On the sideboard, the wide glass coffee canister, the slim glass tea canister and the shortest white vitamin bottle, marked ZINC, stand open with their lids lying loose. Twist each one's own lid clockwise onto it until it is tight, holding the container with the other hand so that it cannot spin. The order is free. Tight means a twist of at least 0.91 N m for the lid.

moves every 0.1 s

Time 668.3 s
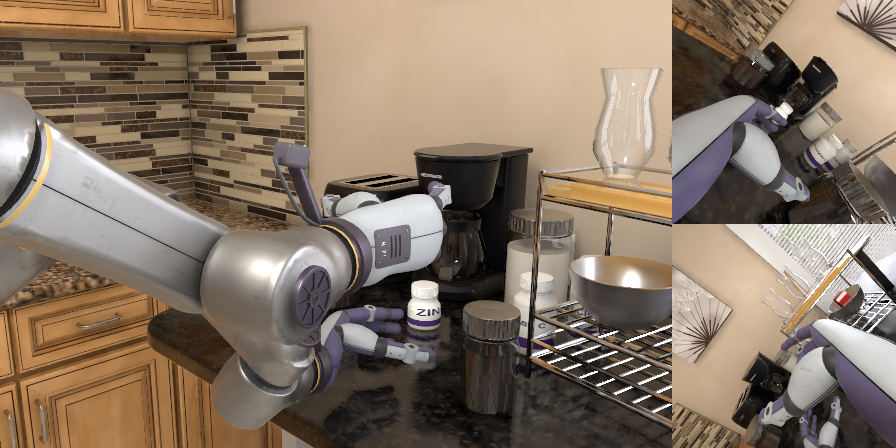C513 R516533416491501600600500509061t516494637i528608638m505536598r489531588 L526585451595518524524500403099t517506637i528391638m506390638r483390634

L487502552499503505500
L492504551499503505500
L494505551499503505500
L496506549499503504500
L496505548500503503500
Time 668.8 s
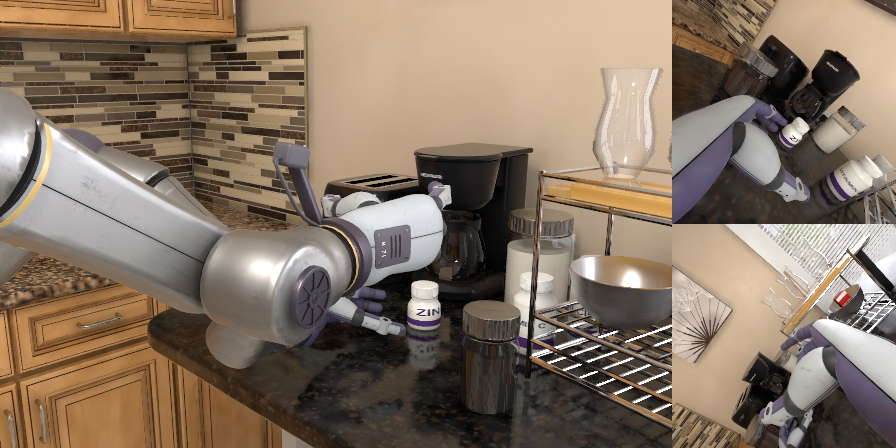C513 R516533416491501600600500509061t516494637i528608638m506536598r489531588 L522588475595526518519500402099t517506637i528391638m505390638r483390634

L497504538500502503500
L498502525500501502500
L499501512
hold
hold
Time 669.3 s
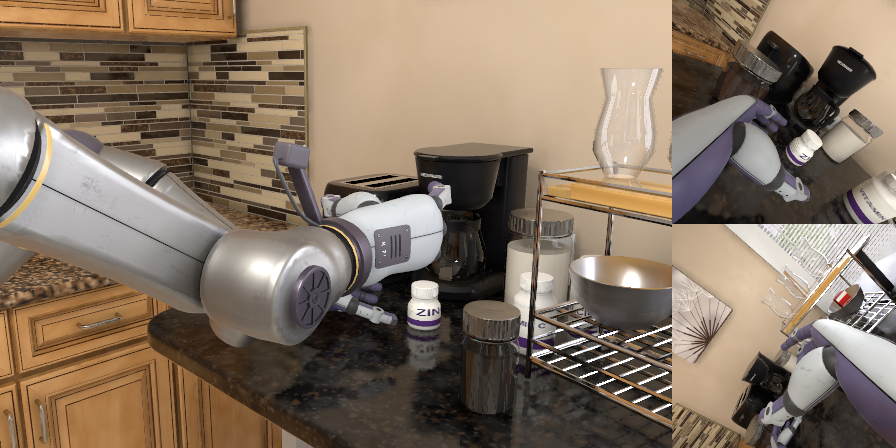C513 R516533416491501600600500509061t516494637i528608638m505536598r489531588 L520589490594529515516500401099t517506637i528391638m505390638r483390634

hold
hold
Lt500502500i500498500r501507501
Lt500504500i500496500m500497500r503532498
Lt500505499m500495500r505560481
Li500497499m500495500r505563465
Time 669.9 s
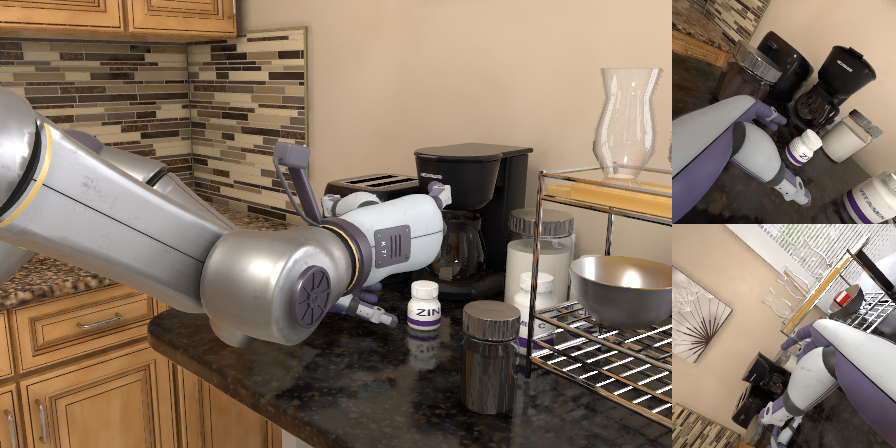C513 R516533416491501600600500509061t516494637i528608638m505536598r489531588 L520589490594529515516500401105t517511636i528387638m505386638r487438625

Lr503542465
Lr501518478
Lr500506490
Lr500504491
Rt505503501i500503499m500500501 Lr500502492
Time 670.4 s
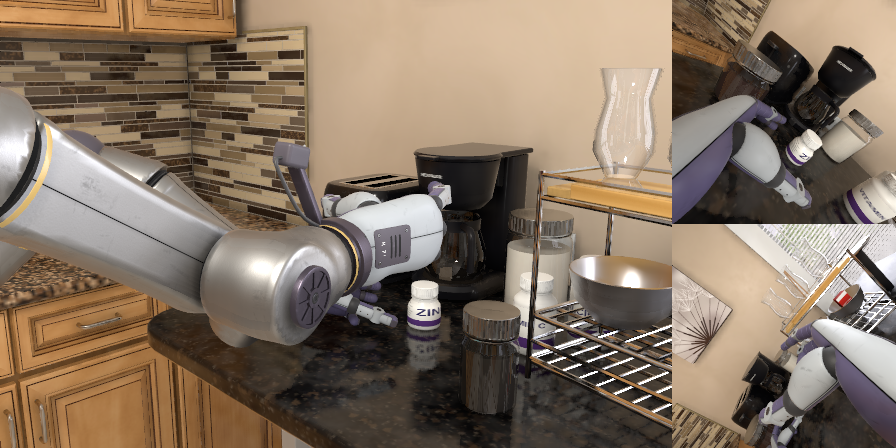C513 R516533416491501600600500509061t517494637i528608638m505536598r489531588 L520589490594529515516500401105t516512636i528385637m505384638r489469592

Rt536525501i501512496m500508517r500503509
Rt560556486i504532485m500556543r498526535
Rt556582464i505543473m500602531r493583544
Rt517589449i504531478m500612497r490613515
Rt490565458r491597482
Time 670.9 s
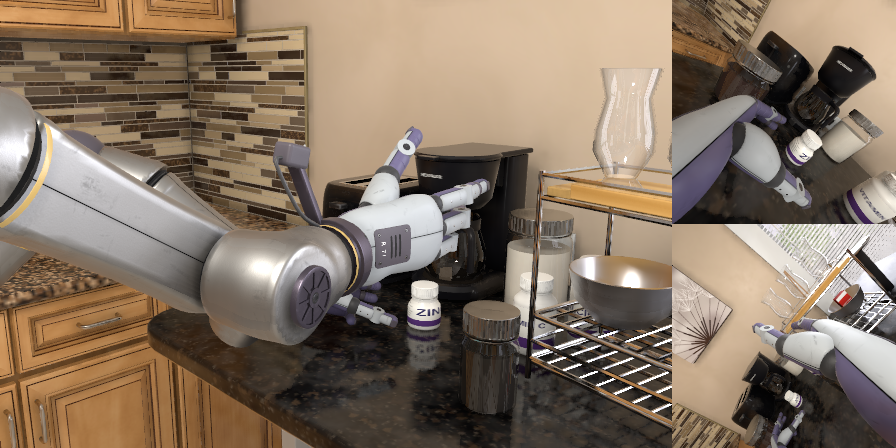C513 R516533416491501600600500509042t583591596i533652612m506647630r481628630 L520589490594529515516500401105t516512636i528385637m506384638r489469588

Rt479536477i501508491m500530481r495546478
Rt488512493i500503497m500507494
Rt495502500i499488509m500493505r500497503
Rt500498503i496465519m500472514r502482511
Rt501497503i495455516m500454515r504462515
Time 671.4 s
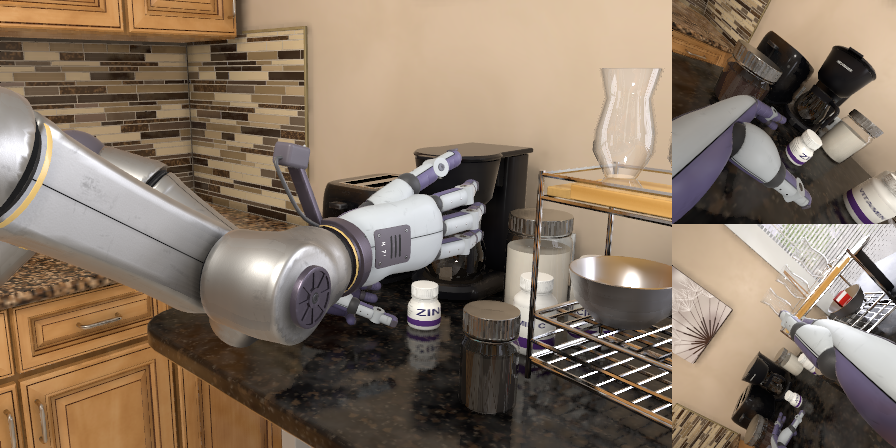C513 R516533416491501600600500509011t566611584i530632624m505643630r480642621 L520589490594529515516500401105t516512636i528385637m505384638r489469588

Rt503495504i496461507m500457508r504454510
Rt504495503i498478501m500472502r504462502
Ri499488499m500488499
Ri499494499m500492498
Rt501499501
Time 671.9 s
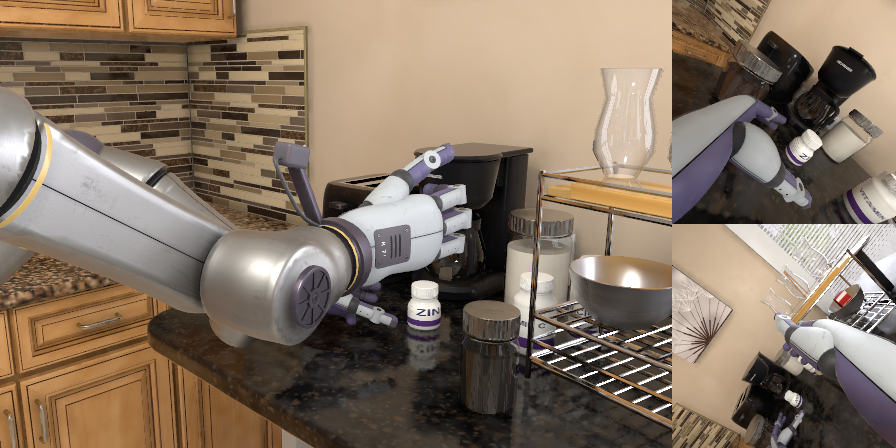C513 R516533416491501600600500509000t570605588i527599626m505604634r484597627 L520589490594529515516500401105t516512636i528385637m506384638r489469588

Ri498479496m500475495r502478496 L502501502499500501500t500495501i499505501m500505500
Ri497463487m500459485r503461486 L506502506t500489501i499511501m500511500
Ri497463483m500459481r503461481 L510503511498501502500t500488501i499512501m500511500
Ri500497499m500497499r500497499 L514505516497501504500t500488500i499510500m500511500
Rt499501499i500498498m500498498r500498498 L516506519497501504500t500491500i499509500m500510500
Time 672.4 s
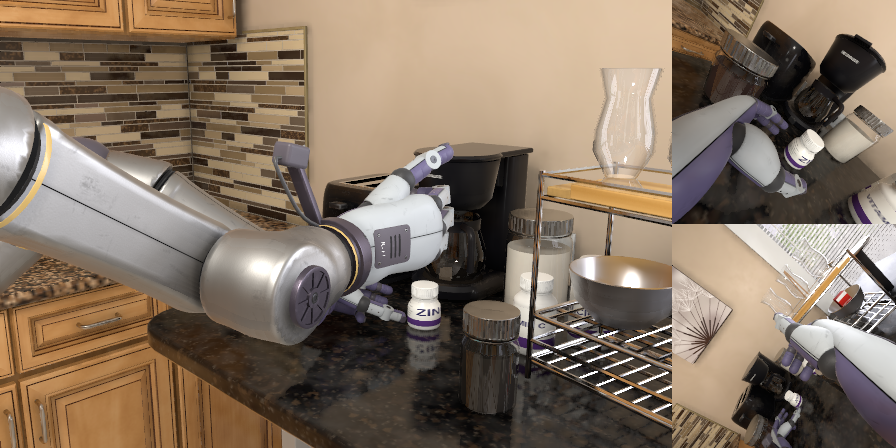C513 R516533416491501600600500509000t571605588i524567616m505568622r487563617 L526591495593534513515497401081t517497637i527400639m506398638r489469588

Rt497502499i500497498m500497498r500498498 L518506517497501504500i500501500m500504500r500501499
Rt495502499i500496497m500495497r500496497 L517506513t500499500r500501500
Rt495502499i500495496m500495496r500496497 L517506507499500501500t500499500i500501500m500502500
Rt495502499i500496496m500495496r500496496 L516507503i500501500r500500501
Rt495502499r500496496 L516506502i500501500
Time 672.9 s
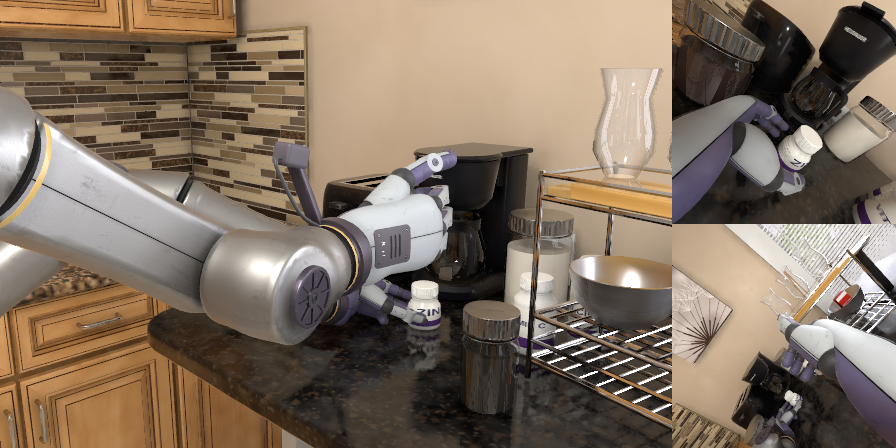C513 R516533416491501600600500509000t564608587i524559610m505559616r487556610 L535595500592537511514495401074t517493637i527402639m506403638r489470588

Rt496502499i500497497m500497497r500497497 L514505502t500496500i500501500m500505500
Rt497502499i500497497m500497497r500498498 L510504502m500505500
Rt508497501i500498499m500498498r500497498 L506503501t500496500m500505500
Rt509496502m500499499 Lt500496500i500501500m500505500
Rt508496502 L501501500m500506500
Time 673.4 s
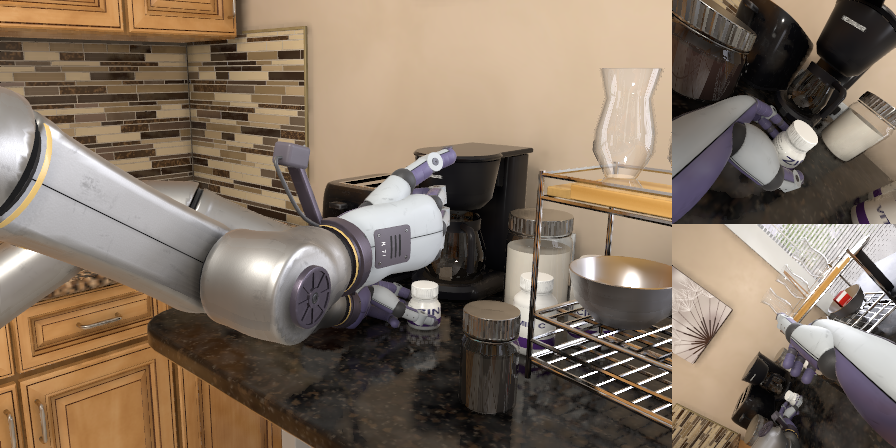C513 R516533416491501600600500509000t567607587i524556608m505556613r488552607 L539596500592537512514495401066t517489637i527403639m505410638r489470588

L501501500t500496500i500501500m500506500
Lt500496500m500506500
Li500501499m500501499
Lt500497499i500501499
Lt500496500i500496500
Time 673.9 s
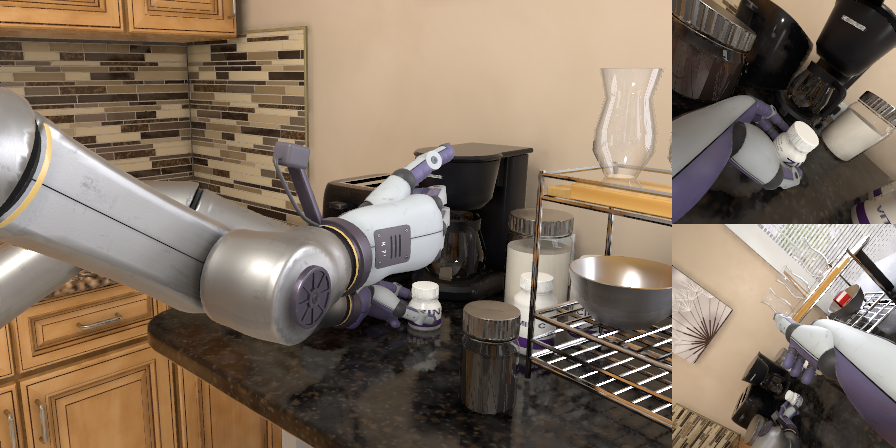C513 R516533416491501600600500509000t571605588i524556608m506556613r488552607 L539596500592537512514495401057t517483637i527404638m505415638r489470588

Lt500497500i500502500m500503500
Lt501486498i499509500m500509498r500501496
Lt502475495i499516499m500514496r500502495
Lt502472493i499514499m500516495r500502495
L500499500t501472493i499512498m500521494r500501495
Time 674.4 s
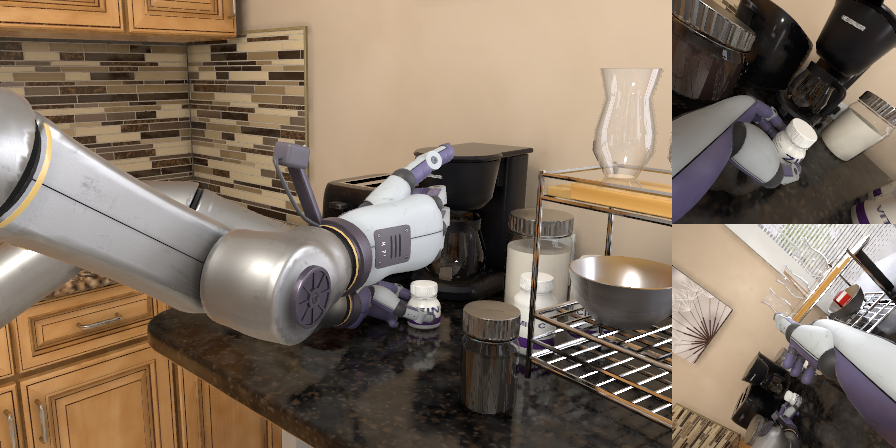C513 R516533416491501600600500509000t571605588i524556608m505556613r488552607 L539596500592537511514495401046t518478636i526414638m506415638r489471583

L500496500t500472493m500522494r500501495
L499492497500501500500r500501495
L497487493500502500500r500501495
L492487486500505500500r500501495
L488491477500510500500t500471492r500501495
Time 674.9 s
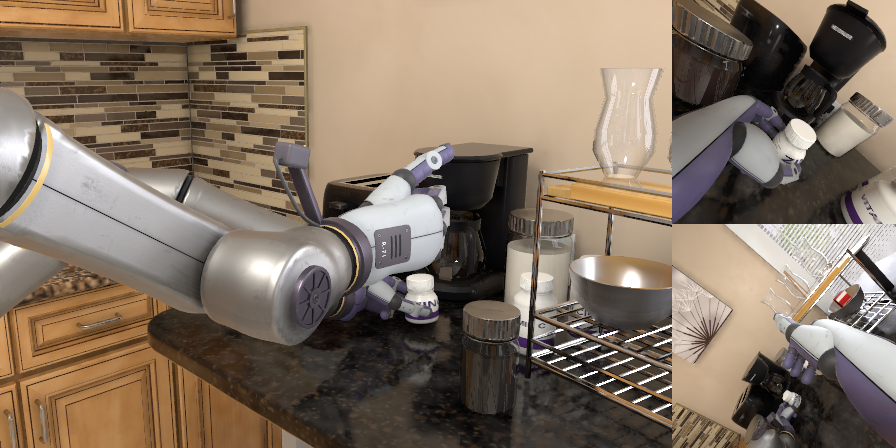C513 R516533416491501600600500509000t571605588i524556608m506556613r488552607 L537592496593537506509495400046t518478637i526415637m506416638r489473575

L485495470500514500500
L484498467500517500500r500500497
R499502502 L483500467500519500500
R499506505499501500500 L483500467500519500500m500522493r500499498
R498513509498503500500 L483500466500519500500
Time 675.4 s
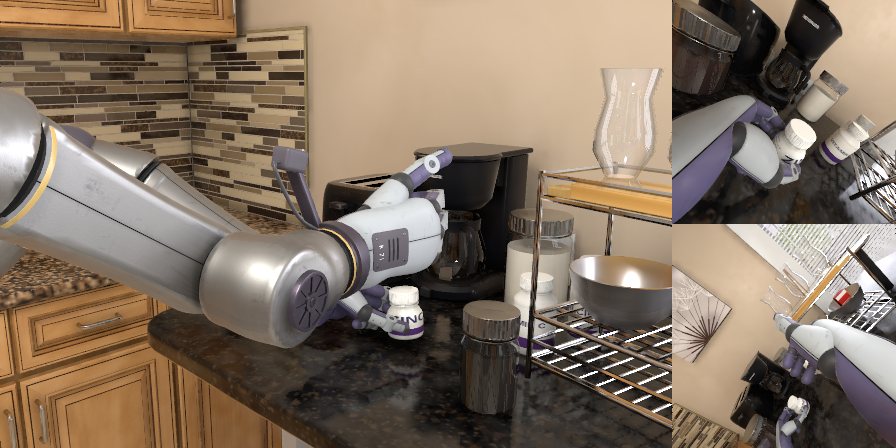C513 R516534418492502600600500508000t571605588i524556608m505556613r488552607 L527591477590537476476495403046t517478637i526415637m506416638r489473571

R498520514498504500500 L484500466500520500500
R497525519497504500500 L484500466500520500500
R496527522496504501500 L484499466500519500500
R496527522497505501500 L484499466500519499500
R496529522497505501500 L484500466500520499500
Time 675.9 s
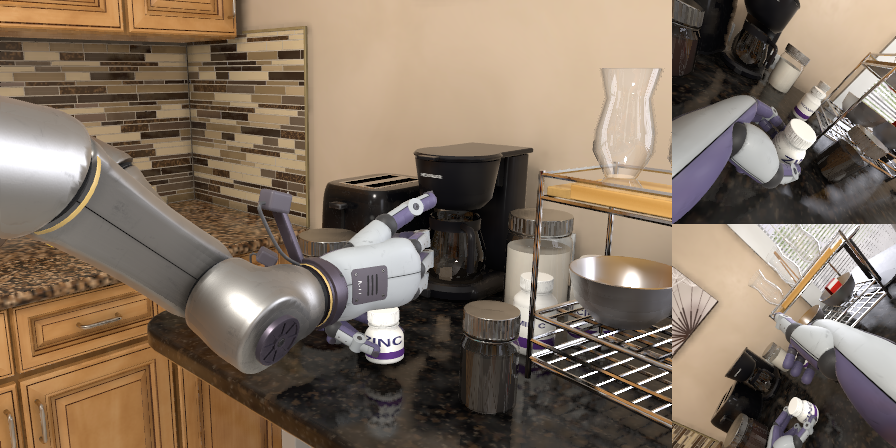C513 R515549428500508600600501499000t571605588i524556608m506556613r488552607 L518591457576537446444495417046t517478637i526415637m506416638r489472571

R496529522496505500500 L484500466500520500500
R496528522496505500500 L485499466500519500500
R496527521497504501500 L485500467500519500500
R495525519497504501500 L485500466500519499500
R495522517497503500500 L486501469500517499500
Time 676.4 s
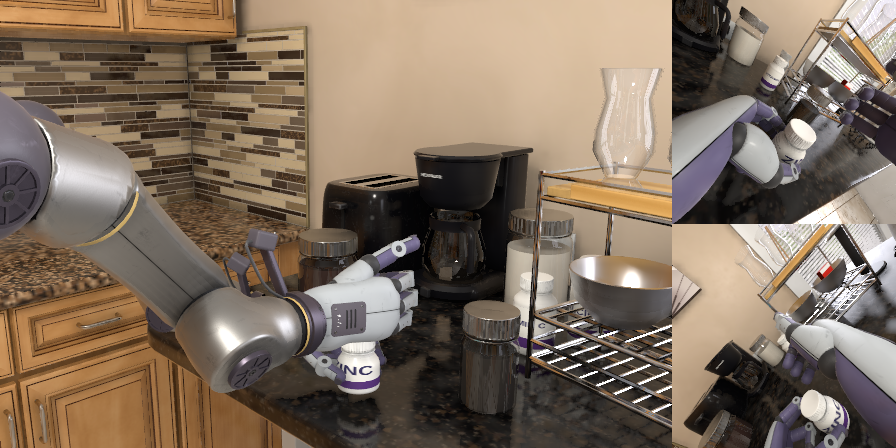C513 R513562438508514599600501492000t571605588i524556608m505556613r488552607 L509591439555538425421495439046t517478637i526415637m506416638r489472571

R494518515498502500500 L488504474500513500500
R494517514499502500500 L492507482500508500500
R494516513499502500500 L496510490
R495513511499502501500 L499510496
R496509508 L500508499
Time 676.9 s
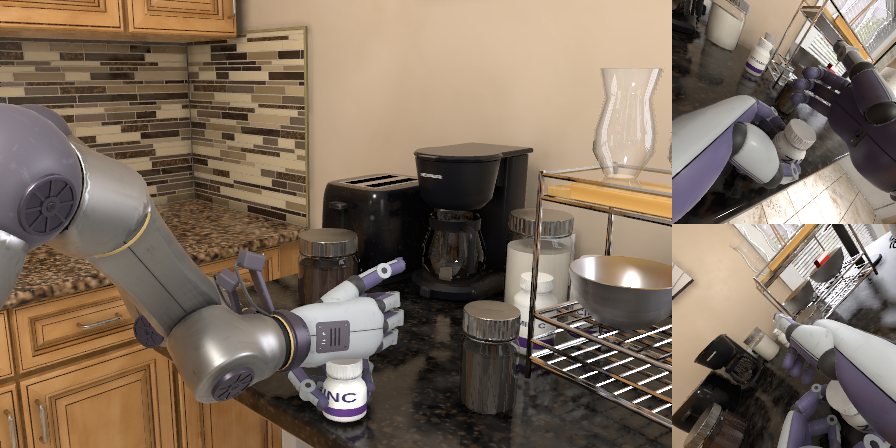C513 R510572446512516598599502488000t571605588i524556608m505556613r488552607 L505596430545537419414495450046t517478637i526415637m506416638r489472571

R498505504499501500500 L500504500t499472492i500508499m500522492
hold
L500502500
hold
L500502501
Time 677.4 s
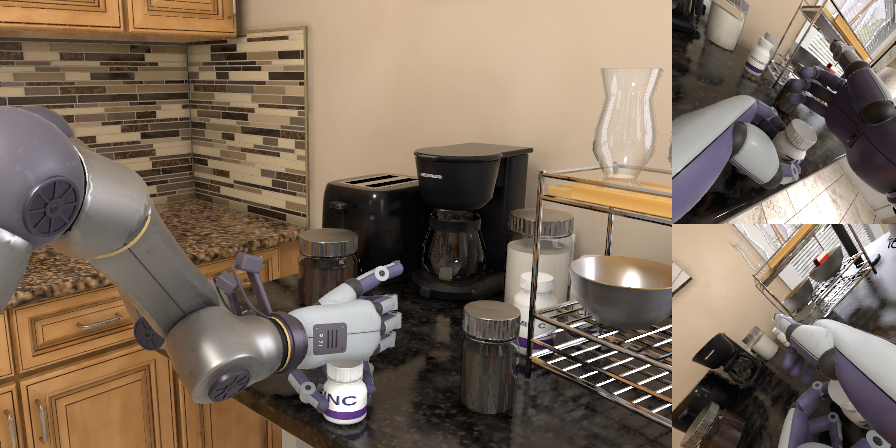C513 R509573447512517598599501487000t571605588i524556608m506556613r488552607 L505596430545537419414496450046t517478636i526415637m506416638r489472571

R500502500501500500500
R501506500504502500500
R501510500505503499500
R501512500506503499500
R501511500505503500500
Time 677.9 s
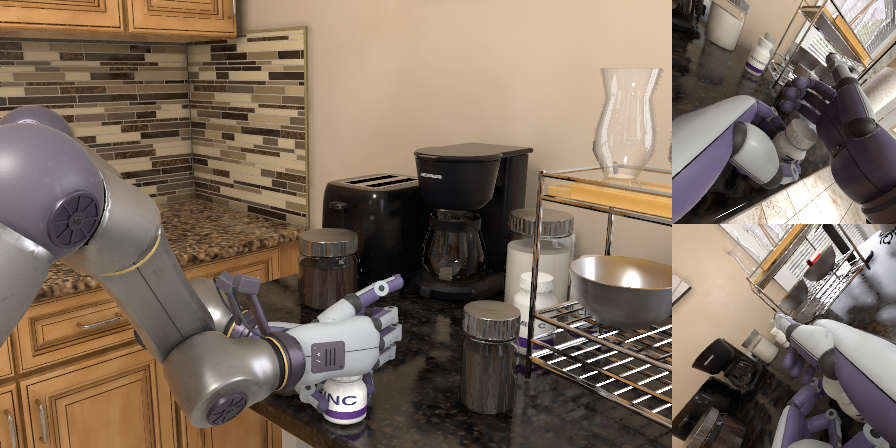C513 R510576446516510598599502483000t571605588i524556608m506556613r488552607 L505596430545537419414496450046t517478636i526415637m505416638r489472571

R500509500
R500507500i499486486m500485484r501486484
R500506500
R500505500i499487484m500486483r501487483
Ri500501501m500501501r500501501
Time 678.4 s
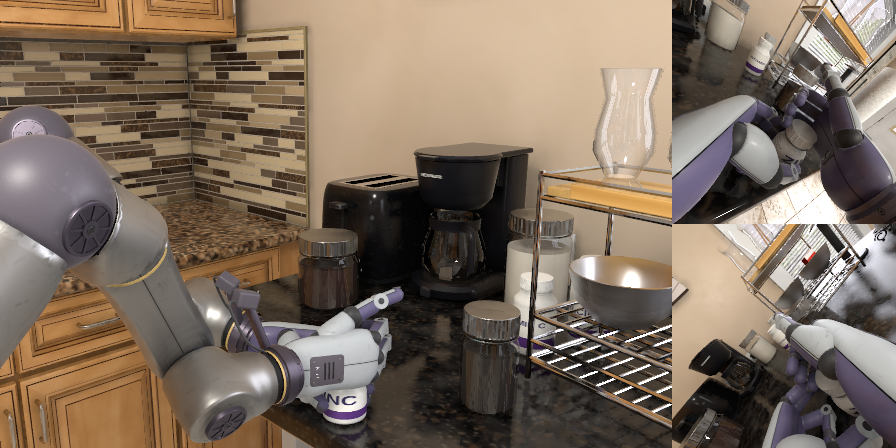C513 R510579446517509598598502482000t571605588i523541592m506540595r489537591 L505596430545537419414496450046t517479636i526415637m506416638r489472571

Rt499501500i500501500m500501500r500501501
R500501501499500500500t497502499i500500499m500500499r500500499
R500501501498500500500i500499498m500499498r500500499
R500501501498500500500i500499497m500499497r500499498
R500502501497500501500t497501500i500499497m500499497r500499498
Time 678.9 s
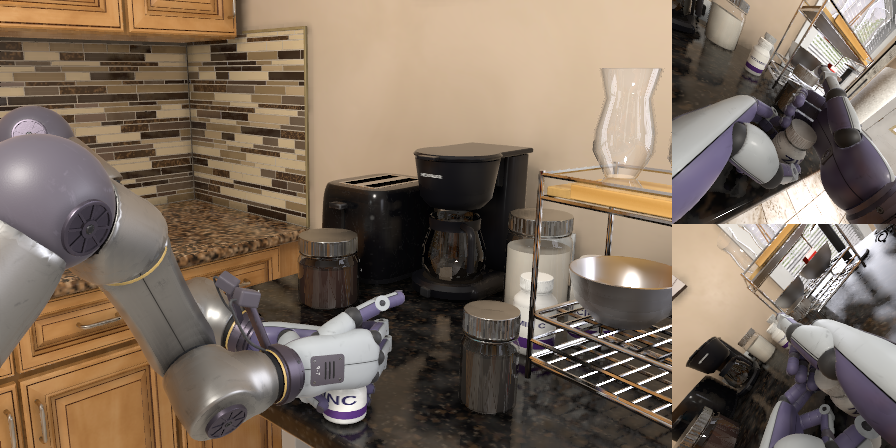C513 R510580447517511598598502483000t568607587i523542592m505541596r488539592 L505596430545537419414496450046t517478636i526415637m505416638r489472571

R501502502497500501500t497501500i500498495m500498495r500499496
R501501502497500500500t497501499i500499495m500498495r500499496
R500501501497500500500t497501499i500499495m500499495r500499496
R500501501498500501500t496501499i500499495m500499495r500499496
R501502501498500501500t496501499i500499495m500499495r500499496
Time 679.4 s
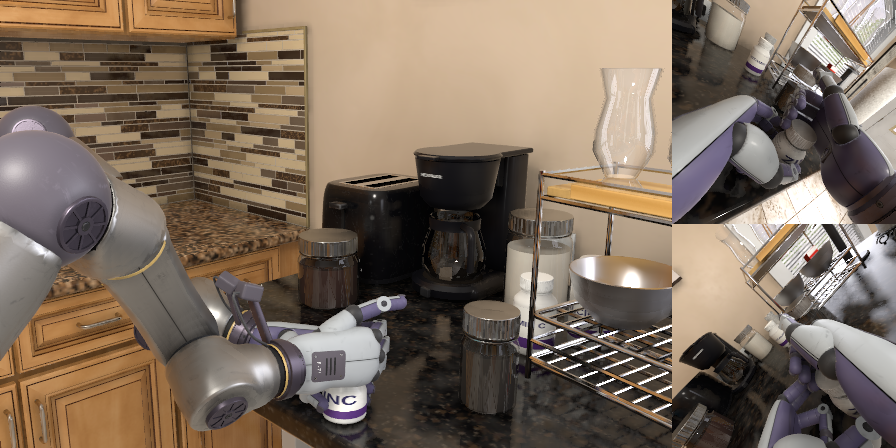C513 R510581447517517597598502483000t562609586i523540585m505538588r489537589 L505596430545537419414496450046t517478636i526415637m505416638r489472571

R501502501497500500500i500499495m500499495r500499496
R500502501497500500500t498501500m500499495r500499496
R500502501497500500500i500499495m500499495
R500502501497500501500m500499495r500499496
R500502500497500501500i500499495m500499495
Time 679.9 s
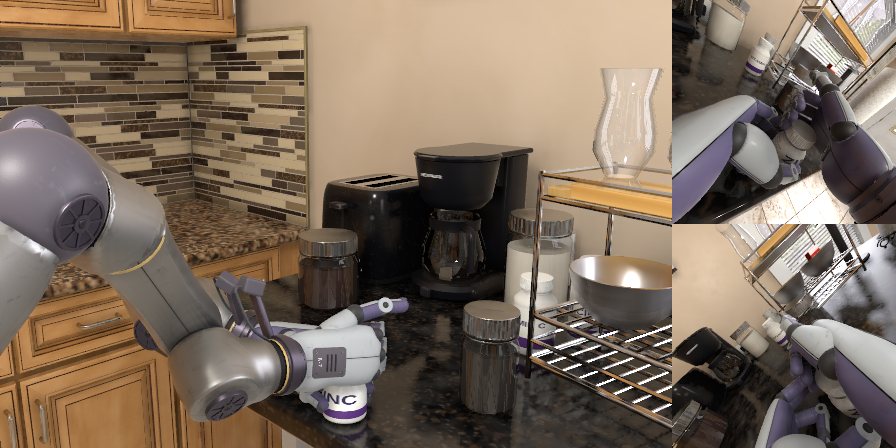C513 R510582448517522596598502482000t559610586i523537582m506535584r489537588 L505596430545537419414496450046t517478636i526415637m505416638r489472571

R500502500m500500495r500499496 Lt498471493i500507500m500523492
R500501500499500500500i500500495m500500495
R500501500i500500495m500500495
Ri500500495m500500495r500499496
Ri500500495m500500495
Ri500500495m500500495
Rm500500495r500499496
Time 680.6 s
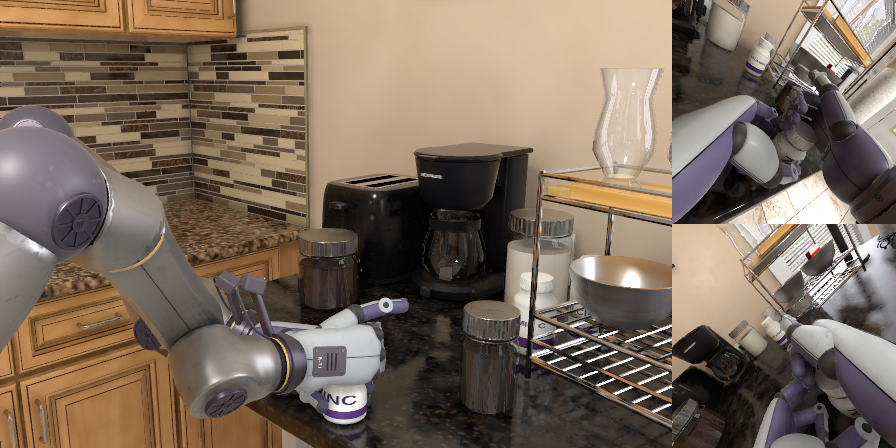C513 R510582448517524596598502482000t559610586i522534577m506532579r489536587 L505596430545537419414496450046t517479637i525416638m506416638r489472571

Ri500500495m500500495
Rm500500495
Ri500500495m500500495
R500501500m500500495
R500503501499500501500i500500495m500500495
R500505501499501501500m500500495
R500506500i500500495m500500495r500499496
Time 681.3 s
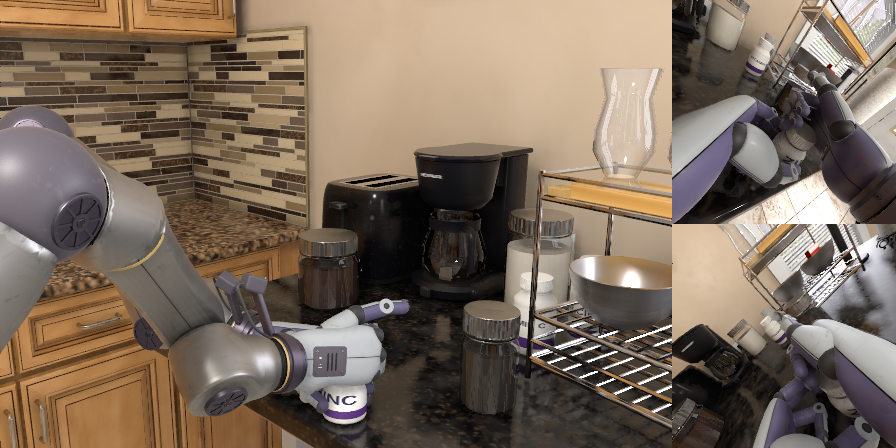C513 R511583448517525595598502482000t559610586i522531573m506530574r489536587 L505596430546537419414496450046t517479637i525416638m506416638r489472571

R500508500501501500500m500501495
R499511500502501501500i500500495m500501495r500499496
R499513501502501501500m500501495r500499496
R499515501502502501500
R498517501503502501500m500501495r500499496
